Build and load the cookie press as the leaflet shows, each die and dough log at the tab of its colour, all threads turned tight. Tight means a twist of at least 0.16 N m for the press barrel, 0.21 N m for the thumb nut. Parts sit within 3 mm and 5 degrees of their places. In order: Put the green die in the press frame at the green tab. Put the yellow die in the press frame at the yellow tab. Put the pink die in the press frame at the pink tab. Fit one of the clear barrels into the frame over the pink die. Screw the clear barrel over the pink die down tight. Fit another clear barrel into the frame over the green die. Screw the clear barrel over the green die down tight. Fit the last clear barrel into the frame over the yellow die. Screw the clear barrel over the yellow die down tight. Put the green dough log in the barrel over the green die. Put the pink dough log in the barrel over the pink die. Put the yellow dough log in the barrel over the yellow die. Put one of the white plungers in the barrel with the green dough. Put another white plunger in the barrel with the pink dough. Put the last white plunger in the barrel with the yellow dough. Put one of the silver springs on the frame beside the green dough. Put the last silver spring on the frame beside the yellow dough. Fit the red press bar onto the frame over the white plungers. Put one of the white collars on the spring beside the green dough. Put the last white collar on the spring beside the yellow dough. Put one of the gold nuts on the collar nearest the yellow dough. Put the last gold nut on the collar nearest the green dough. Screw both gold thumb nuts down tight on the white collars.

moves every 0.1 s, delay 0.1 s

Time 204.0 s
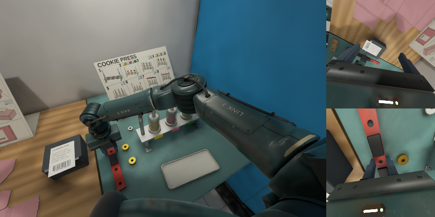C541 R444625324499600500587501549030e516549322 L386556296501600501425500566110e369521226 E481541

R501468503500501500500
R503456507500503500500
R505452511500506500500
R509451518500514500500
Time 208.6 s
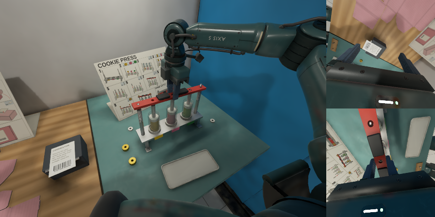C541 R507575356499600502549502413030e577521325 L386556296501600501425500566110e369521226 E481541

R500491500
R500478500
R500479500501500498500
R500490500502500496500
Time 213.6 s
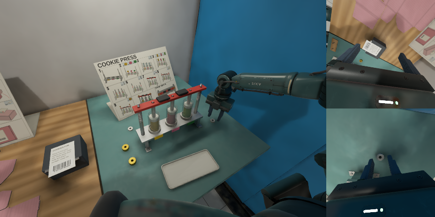C541 R562621372499600501576501435039e602540313 L386556296501600501425500566110e369521226 E481541

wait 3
R500500500
R500501500
R499505500
R499509500
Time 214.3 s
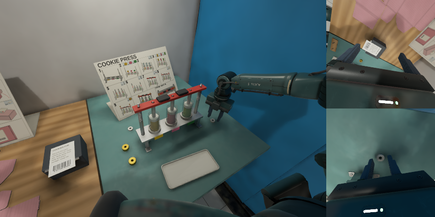C541 R562621372499600501576501435039e602540313 L386556296501600501425500566110e369521226 E481541

R499511500
R500510500
R500506500
hold
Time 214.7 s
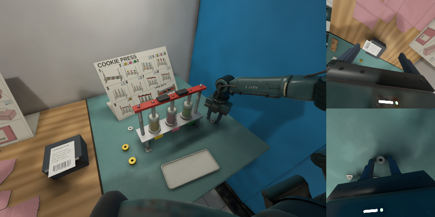C541 R561625372499600501576501435039e601542314 L386556296501600501425500566110e369521226 E481541

hold
R500500500500500500478
hold
hold
hold
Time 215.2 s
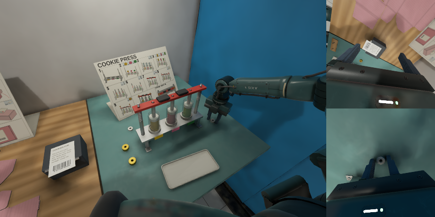C541 R561626372499600501576501435030e601542314 L386556296501600501425500566110e369521226 E481541

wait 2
R500499500500500500493
hold
R500500500
hold
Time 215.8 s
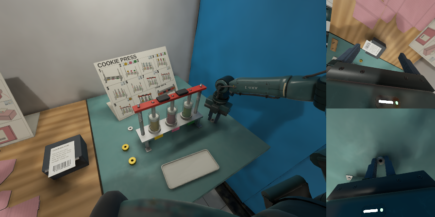C541 R561625372499600501576501435022e601542314 L386556296501600501425500566110e369521226 E481541

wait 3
R500484500
R499467500
R498455500
R497450500
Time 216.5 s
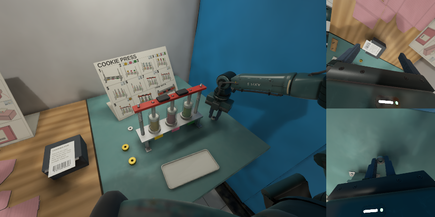C541 R561618372499600502576502435022e602540313 L386556296501600501425500566110e369521226 E481541

R496448501
R494448501e501483497
R492448501e497482501
R489449500e495483502
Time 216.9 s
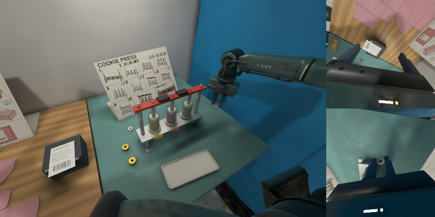C541 R560596372499600502576502435022e604533311 L386556296501600501425500566110e369521226 E481541

R485451501e491483505
R479453502
R468461502
R461470502
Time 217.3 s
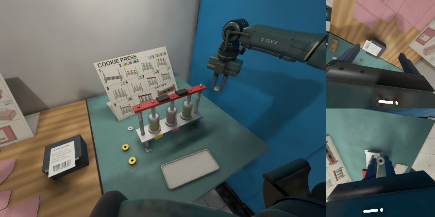C541 R553574372500600502576501435022e600526313 L386556296501600501425500566110e369521226 E481541

R465479502
R473487502
R485499501
R495509500
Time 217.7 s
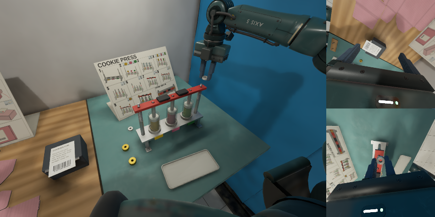C541 R539564373500600501576501435022e590521319 L386556296501600501425500566110e369521226 E481541

R500512500
R501509500
R501505500
R501503500
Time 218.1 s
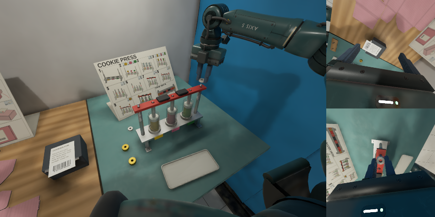C541 R537568373500600501576501435022e590522319 L386556296501600501425500566110e369521226 E481541

hold
hold
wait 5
R500502500
R500504500
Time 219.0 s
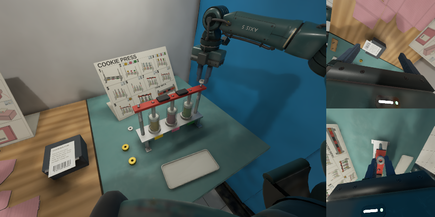C541 R537568373500600501576501435022e590523319 L386556296501600501425500566110e369521226 E481541

R500506500
R500508500
R500510500
R500511500
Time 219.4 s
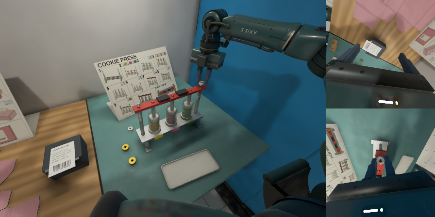C541 R537571373500600501576501435022e591524319 L386556296501600501425500566110e369521226 E481541

R500508500
hold
hold
R500500500500500500511 L510508508500499500460
